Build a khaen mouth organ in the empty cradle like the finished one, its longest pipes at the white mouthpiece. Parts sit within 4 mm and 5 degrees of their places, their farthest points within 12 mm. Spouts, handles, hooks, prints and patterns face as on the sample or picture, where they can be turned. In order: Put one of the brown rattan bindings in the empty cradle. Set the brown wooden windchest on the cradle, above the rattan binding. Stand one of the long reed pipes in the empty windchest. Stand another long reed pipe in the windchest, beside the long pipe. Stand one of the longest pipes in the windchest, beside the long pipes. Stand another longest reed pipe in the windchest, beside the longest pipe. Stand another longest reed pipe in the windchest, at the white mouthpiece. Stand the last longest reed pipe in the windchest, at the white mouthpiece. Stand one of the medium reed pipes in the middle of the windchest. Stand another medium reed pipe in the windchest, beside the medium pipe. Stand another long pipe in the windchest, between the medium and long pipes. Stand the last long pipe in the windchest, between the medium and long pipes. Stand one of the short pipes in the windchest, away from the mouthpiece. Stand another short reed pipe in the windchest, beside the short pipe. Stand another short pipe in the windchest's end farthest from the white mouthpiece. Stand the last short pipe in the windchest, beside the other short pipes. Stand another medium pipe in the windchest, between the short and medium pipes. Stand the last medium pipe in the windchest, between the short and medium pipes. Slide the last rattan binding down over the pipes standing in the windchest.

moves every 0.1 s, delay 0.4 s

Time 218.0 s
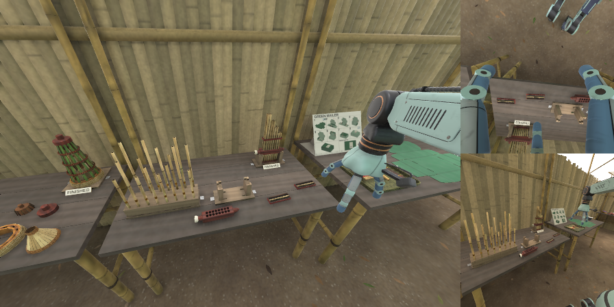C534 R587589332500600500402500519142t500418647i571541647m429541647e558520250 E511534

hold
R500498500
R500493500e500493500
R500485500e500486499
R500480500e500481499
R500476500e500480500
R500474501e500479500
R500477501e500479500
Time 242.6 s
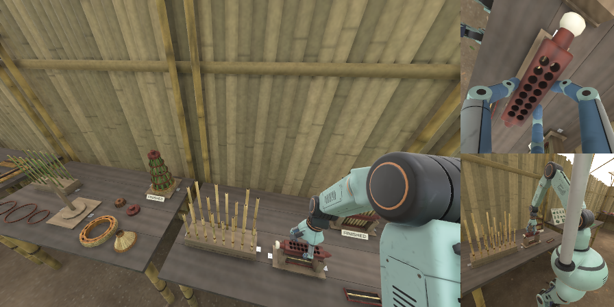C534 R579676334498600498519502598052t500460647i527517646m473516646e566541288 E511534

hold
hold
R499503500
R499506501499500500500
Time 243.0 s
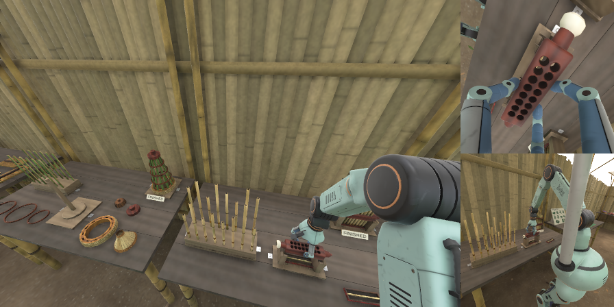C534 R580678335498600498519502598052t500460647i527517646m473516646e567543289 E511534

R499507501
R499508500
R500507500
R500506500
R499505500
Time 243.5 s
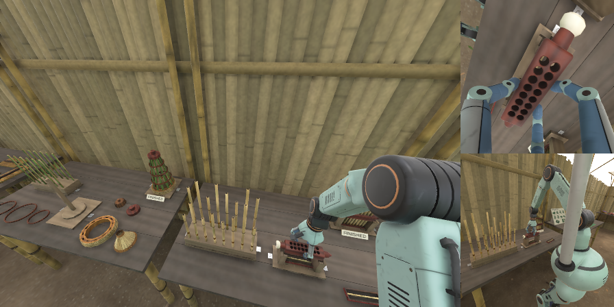C534 R579680335498600498519503598052t500460647i527517646m473516646e567544291 E511534

hold
hold
hold
hold
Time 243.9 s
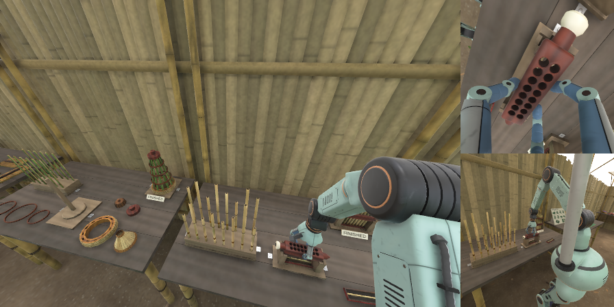C534 R579682335498600498519503598052t500460647i526516645m473516646e567546292 E511534

R500499500t500509498i499496499m501495499
R500498500500500500500t500501500i500500501m501500500
R500498500t500498500i502501500m498501500
Rt500496500i504501500m496502500
Rt500491500i512505500m487506500
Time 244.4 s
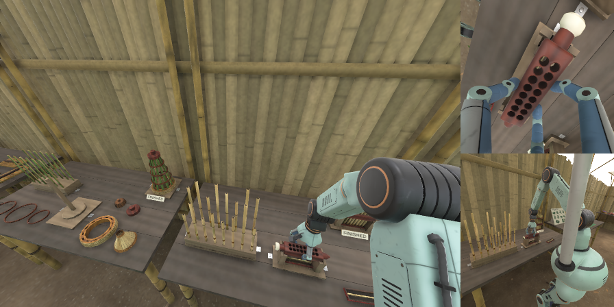C534 R579683335498600498519503598052t500460647i526516646m473516646e567546292 E511534

R500498500t500492499i514506500m486506500
R500492500t500499499i510504500m491504500
R500485500i504502500
R500476500
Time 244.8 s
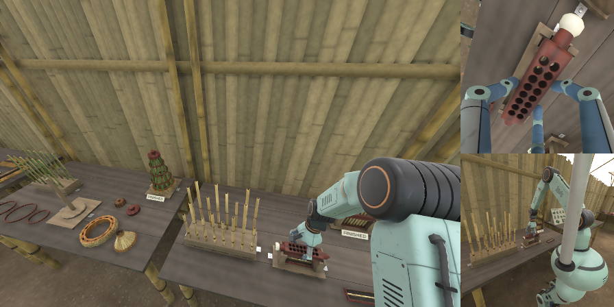C534 R579682335498600498519503598063t500454647i531519646m469519646e567546292 E511534

R501472500t500502500
R501475500
R500482500
R500491500
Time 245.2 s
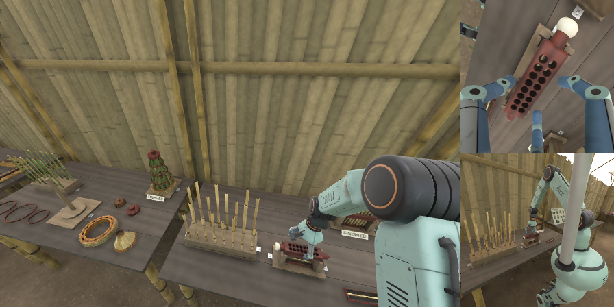C534 R579678335498600498519503598077t500453646i540523646m460523646e567544290 E511534

hold
hold
hold
B500503500
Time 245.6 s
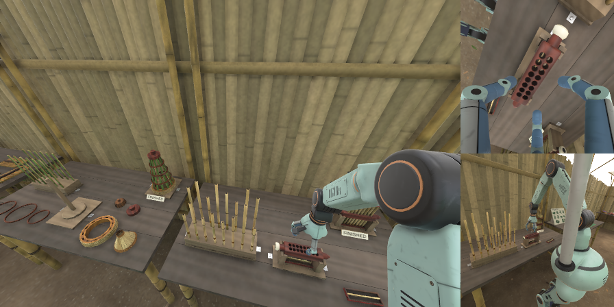C534 R579668335498600498519502598076t500454646i540523646m460523646e565538284 E511534

B499510500
B499517500
B499523500
B499528500
B499531500
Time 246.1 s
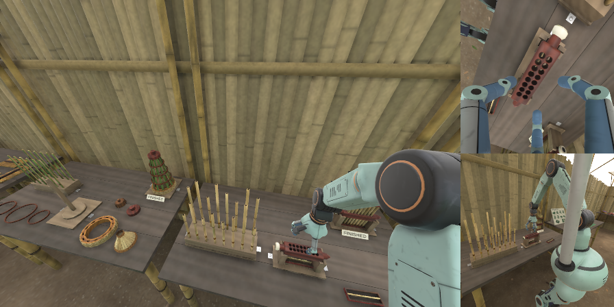C534 R579668335498600498519503598076t500454646i540523646m460523646e565537284 E511534

B499533500
B499534500
B499533500
B499530500
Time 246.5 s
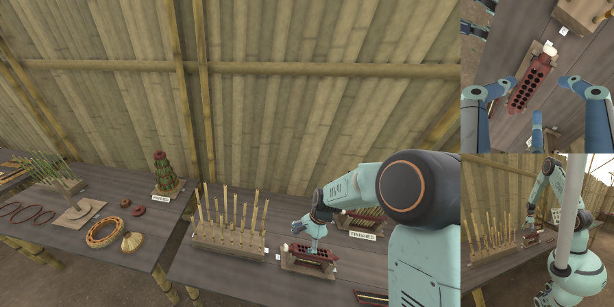C534 R579668335498600498519503598076t500454646i540523646m460523646e565537284 E511534

B499527500
B499521500
B499515500
R501500500 B500508500
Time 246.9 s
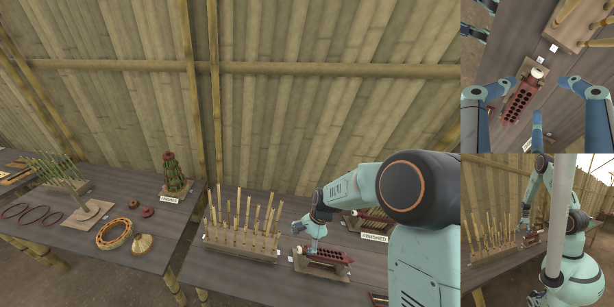C534 R579668335499600498519503598076t500454646i540523646m460523646e567537284 E511534

hold
hold
hold
hold
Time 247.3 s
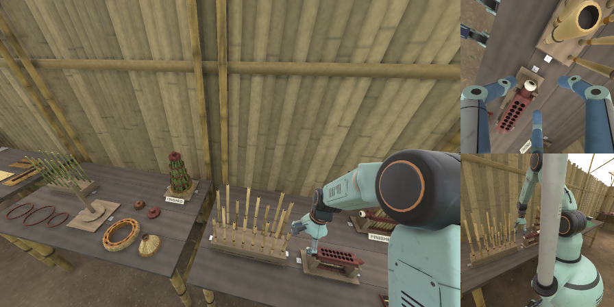C534 R580668335499600498519503598076t500454646i540523646m460523646e566537284 E511534

hold
hold
hold
R500490500t500511500i491495500m509495500
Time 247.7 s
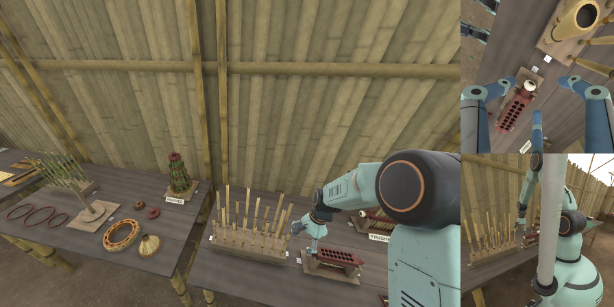C534 R579668335498600498519503598076t500454646i540523646m460523646e565537284 E511534

R500478500t500512500i490494500m510494500
R500464500t500512500i490494500m510494500
R500456500t500512500i490494500m510494500
R498454502t500511500i490494500m510495500
R495458504500499500500t500502500i498499500m502499500
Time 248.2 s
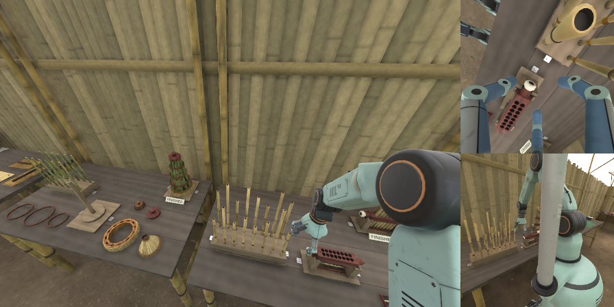C534 R579665335498600498519503598067t500460646i536521646m464521646e564535281 E511534

R494470505500495500500t500505498i492496497m508496497
R494481506500490500500t500501500i499499500m501499500
R494487507500485500500t500506498i493496498m507496498
R494490506500483500500t500509497i490494496m510494496
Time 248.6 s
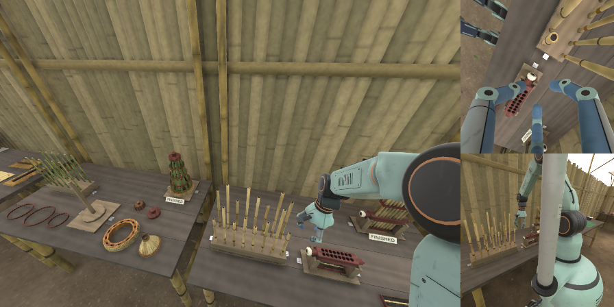C534 R579647336499600498519502598039t500474646i524514646m475514646e562527272 E511534

R493490507500482500500t500500501i500500501m500500501
R493490507500482500500t500502500i497498500m503499500
R492491507500482500500t500495502i505503503m495503503
R491491508501482500500
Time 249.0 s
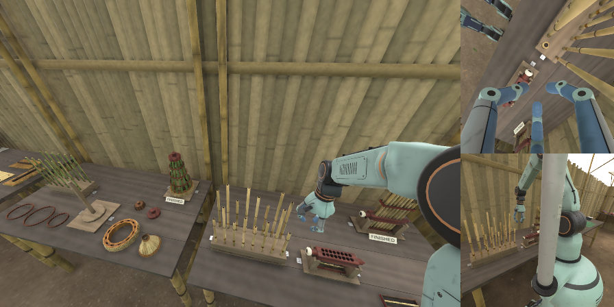C534 R576638338499600498502502600029t500478645i520511645m480511645e560526270 E511534

R491492509501481500500
R491492509500482500500t500499501
R491492508500482500500
R491492509501482500500
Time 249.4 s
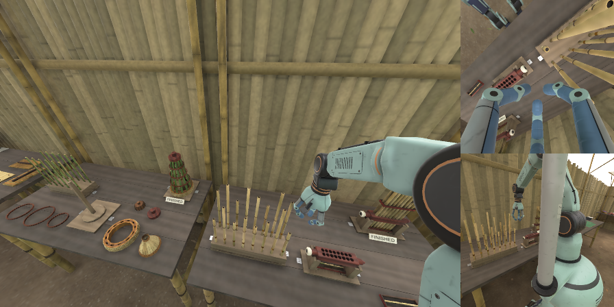C534 R573634341500600498475502597026t500478645i518511645m482511645e558525270 E511534

R490492509501482500500
R491492508500482500500
R491492508500482500500
R491492508500482500500
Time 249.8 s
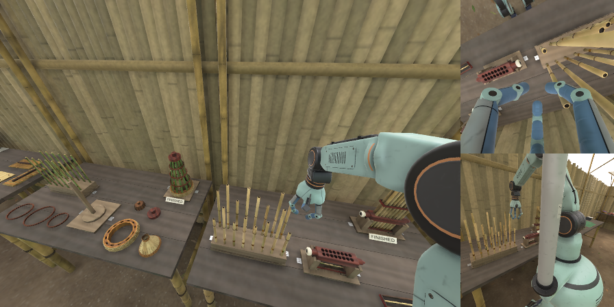C534 R569630345500600499449501586031t500476647i520512646m480512646e557526270 E511534

R491492509501482501500
R491493509501483501500
R493497506500487500500
R496501504500492500500
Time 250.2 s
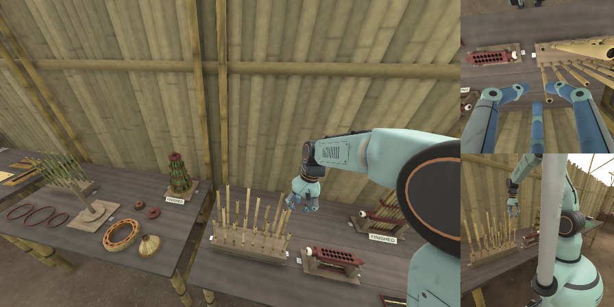C534 R565627348501600499430501571031t500476647i520512646m479512646e556526271 E511534

R498502502500496500500
hold
R500500500
hold
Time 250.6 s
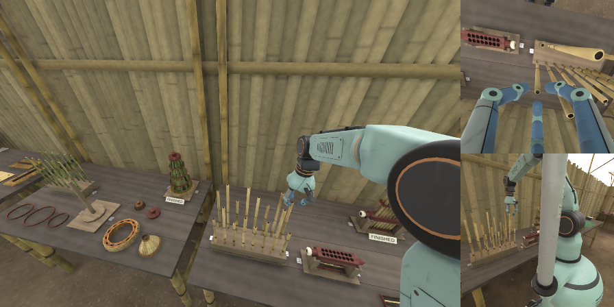C534 R561625352500600500414500551031t500476647i520512646m479512646e554527273 E511534

hold
R501504500t500505500i496498500m504498500
R503508500
R502509501t500505500i496498500m504498500
R501507501t500505500i496498500m504498500
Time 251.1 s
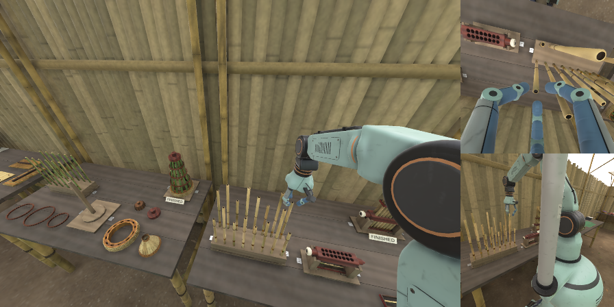C534 R561625352500600500413500549031t500476647i520512646m479512646e554527273 E511534

R500504500t500505500i496498500m504498500
Rt500505500i496497500m504497500
Rt500505500i496497500m504497500
R500500500t500505500i496497500m504497500
